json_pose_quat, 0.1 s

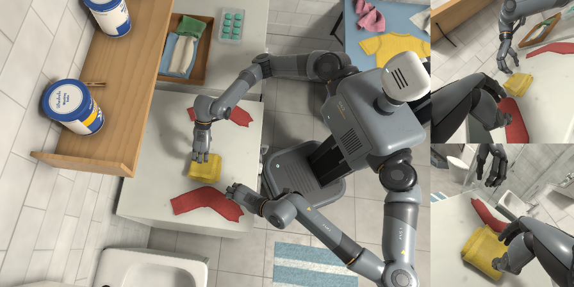R 609 -147 942, 6 9 -99, 49 87 11, 39, tips 17 19 124, 26 74 125, 6 75 125, -15 75 121. L 544 68 990, 14 -17 -98, -59 78 -22, 34, tips 17 -22 123, 26 -73 125, 6 -72 124, -15 -72 121. Base. Camera 692 213 2095, -11 -31 -94, -94 34 0
{"right": {"position": [0.609, -0.147, 0.942], "rotation": [0.018, 0.254, 0.966, 0.051], "gripper": 0.039, "thumb": [0.017, 0.019, 0.124], "index": [0.026, 0.074, 0.125], "middle": [0.006, 0.075, 0.125], "ring": [-0.015, 0.075, 0.121]}, "left": {"position": [0.544, 0.068, 0.990], "rotation": [0.039, -0.319, 0.941, -0.102], "gripper": 0.034, "thumb": [0.017, -0.022, 0.123], "index": [0.026, -0.073, 0.125], "middle": [0.006, -0.072, 0.124], "ring": [-0.015, -0.072, 0.121]}, "base": [0.000, 0.000, 0.000]}

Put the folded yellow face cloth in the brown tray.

{"right": {"position": [0.601, -0.154, 0.925], "rotation": [0.024, 0.250, 0.964, 0.081], "gripper": 0.041, "thumb": [0.017, 0.018, 0.124], "index": [0.026, 0.075, 0.125], "middle": [0.006, 0.076, 0.125]}, "left": {"index": [0.026, -0.072, 0.125], "middle": [0.006, -0.073, 0.124]}}
